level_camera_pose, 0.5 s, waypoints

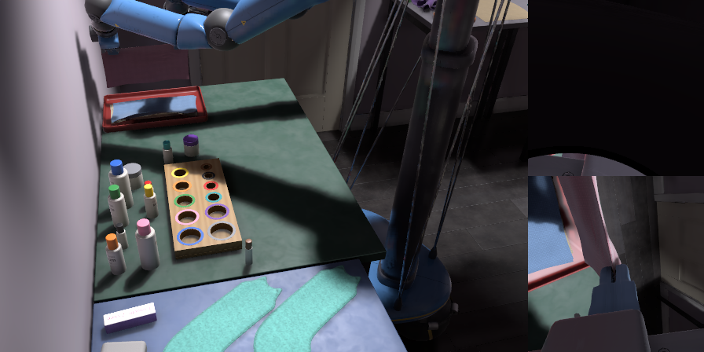R -250 579 1426, -12 87 48, -20 -50 84, 2. L -432 579 1380, -15 76 63, -18 -64 74, 2. Base. Camera 1565, 0 60 80, 100 -1 0
R437645606488587548480450584002 L392645595485576563482436574002 B500500500

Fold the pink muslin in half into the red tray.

R437652607488587548480450584001 L392652595485576563482435574000
